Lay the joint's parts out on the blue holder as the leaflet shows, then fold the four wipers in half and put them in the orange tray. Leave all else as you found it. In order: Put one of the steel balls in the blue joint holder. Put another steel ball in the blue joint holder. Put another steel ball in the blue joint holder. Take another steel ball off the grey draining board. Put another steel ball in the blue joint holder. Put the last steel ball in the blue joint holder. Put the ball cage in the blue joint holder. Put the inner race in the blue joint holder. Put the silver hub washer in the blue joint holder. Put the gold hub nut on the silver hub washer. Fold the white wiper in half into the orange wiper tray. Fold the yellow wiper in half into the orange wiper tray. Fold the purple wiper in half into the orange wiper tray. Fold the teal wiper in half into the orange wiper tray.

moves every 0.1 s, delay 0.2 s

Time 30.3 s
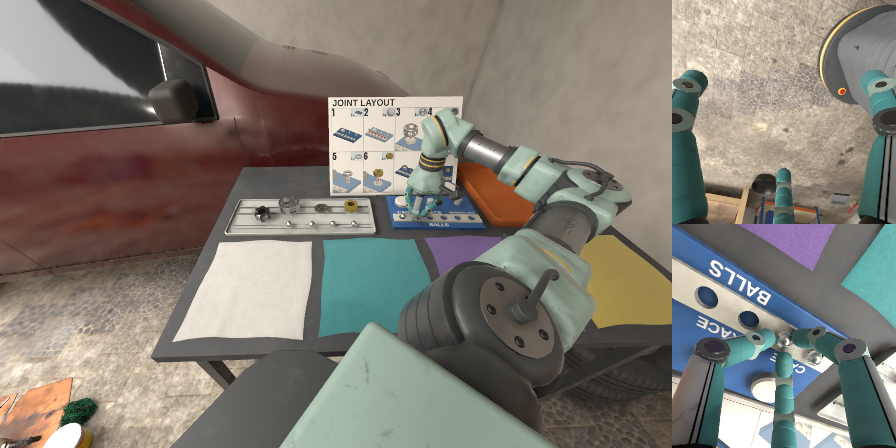C543 R559617390500600500400500497021t500481647i516509647m485509646e601566334 L378584204500600500562500579142t500582647i571459647m429459647e399523137 E448542

Rt500499500
hold
hold
hold
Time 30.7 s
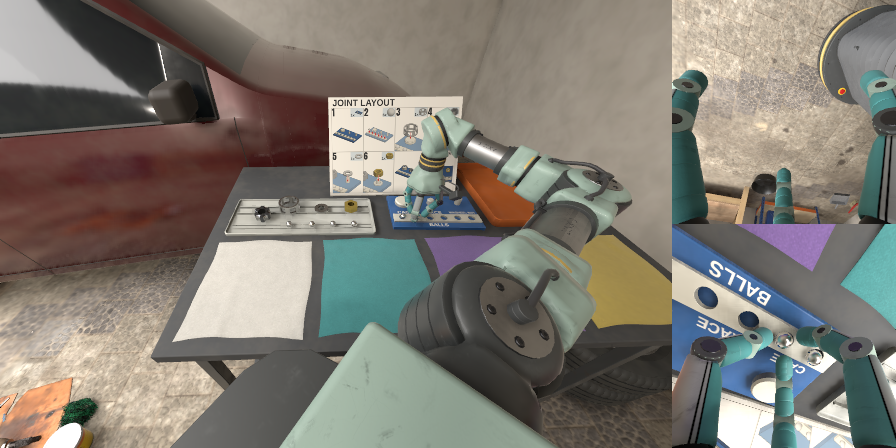C543 R559617390500600500400500497026t500479646i519511647m482510646e601566334 L378584204500600500562500579142t500582647i571459647m429459647e399523137 E448542

hold
hold
hold
hold
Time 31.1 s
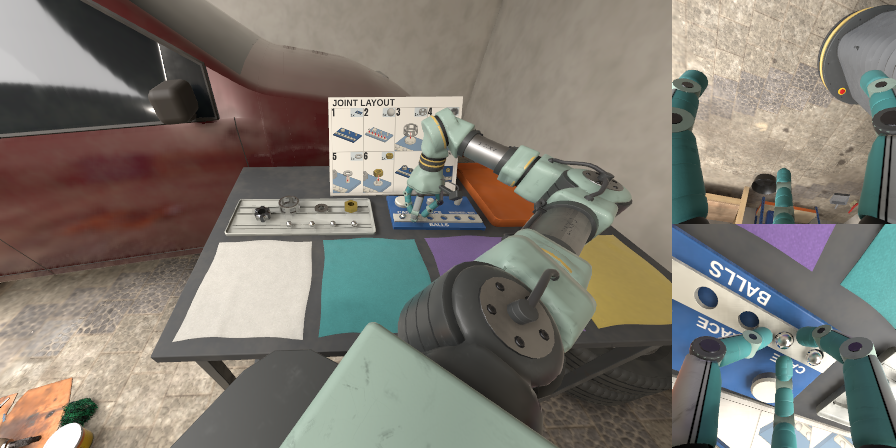C543 R559617390500600500400500497027t500479646i519511647m482511646e601566334 L378584204500600500562500579142t500582647i571459647m429459647e399523137 E448542

hold
hold
hold
hold
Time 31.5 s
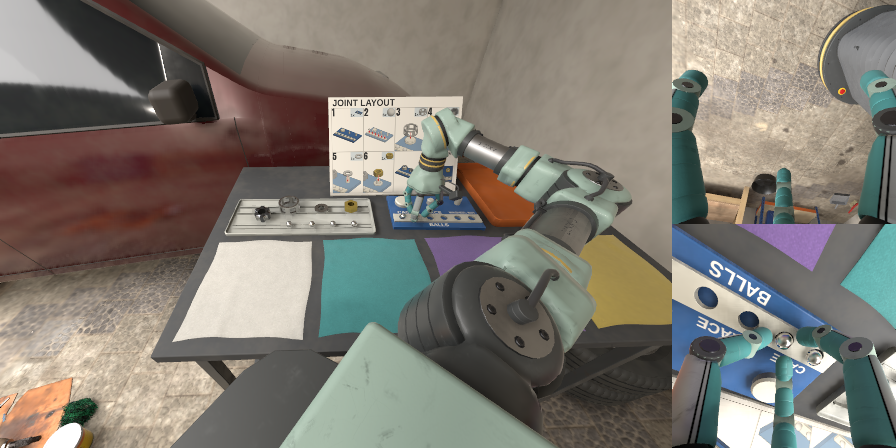C543 R559617390500600500400500497027t500479646i519511647m482511646e601566334 L378584204500600500562500579142t500582647i571459647m429459647e399523137 E448542

hold
R500491499
R499484499
R496475499i500499500e497496504
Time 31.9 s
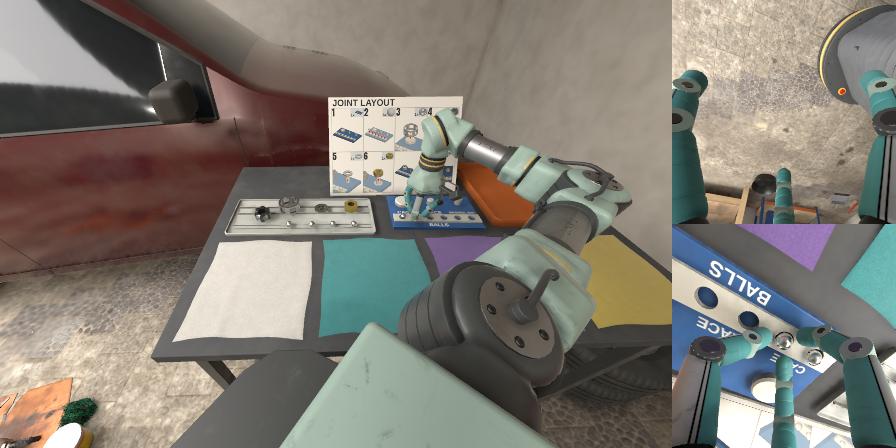C543 R559617390500600500400500497027t500479646i519511647m482511646e601566334 L378584204500600500562500579142t500582647i571459647m429459647e399523137 E448542

R490472498
R475478497
R461487496
R450494496
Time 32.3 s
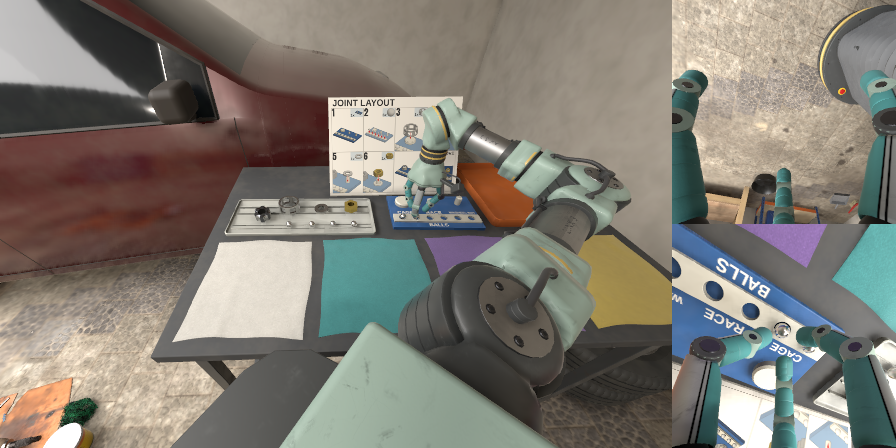C543 R557611390500600500400500498027t500479646i519511647m482511646e600565335 L378584204500600500562500579142t500582647i571459647m429459647e399523137 E448542

R445497496
R443498495
R443498495
R443499494
